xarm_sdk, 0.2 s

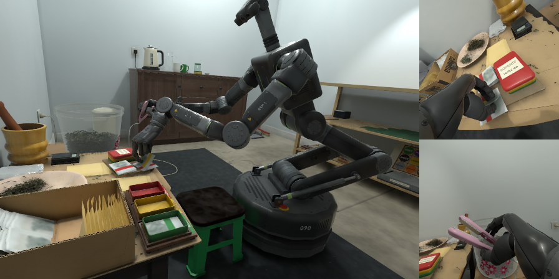R 752 -178 160, 44 79 -42, 78 -11 61, 36, tips 14 20 124, 23 72 125, 6 70 125, -10 41 61, -22 40 55. L 696 175 39, -3 -2 -100, -75 -66 4, 11, tips 15 -34 124, 23 -60 126, 7 -60 125, -10 -41 66, -21 -39 59. Base. Camera 538 1031 379, -11 -95 -28, -99 9 8
right.set_servo_cartesian([751.7, -177.8, 160.4, 124.6, -42.1, 126.4])
right.set_gripper_position(317)
right.move_thumb(13.8, 20.1, 124.5)
right.move_index(23.0, 71.6, 125.4)
right.move_middle(6.1, 70.2, 125.3)
right.move_ring(-9.7, 41.1, 61.0)
right.move_little(-21.7, 40.4, 55.4)
left.set_servo_cartesian([695.7, 174.9, 39.5, 178.0, 0.1, -48.5])
left.set_gripper_position(100)
left.move_thumb(15.3, -33.5, 124.1)
left.move_index(23.5, -59.5, 125.6)
left.move_middle(6.6, -60.1, 125.3)
left.move_ring(-9.8, -40.6, 65.7)
left.move_little(-21.0, -39.4, 59.4)
base.move(0.0, 0.0, 0.0)

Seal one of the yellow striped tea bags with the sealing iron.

right.set_servo_cartesian([751.1, -177.6, 161.3, 124.6, -42.0, 126.4])
right.set_gripper_position(184)
right.move_thumb(13.8, 24.9, 124.3)
right.move_index(23.6, 70.0, 125.3)
right.move_middle(5.8, 68.0, 124.5)
right.move_ring(-9.7, 41.2, 61.3)
right.move_little(-21.3, 39.9, 55.7)
left.set_servo_cartesian([696.9, 176.4, 42.0, 185.9, -0.1, -48.5])
left.set_gripper_position(53)
left.move_thumb(15.3, -38.1, 123.1)
left.move_index(23.5, -58.0, 125.1)
left.move_middle(6.6, -57.5, 124.3)
left.move_ring(-9.8, -40.6, 65.0)
left.move_little(-20.8, -39.4, 58.5)
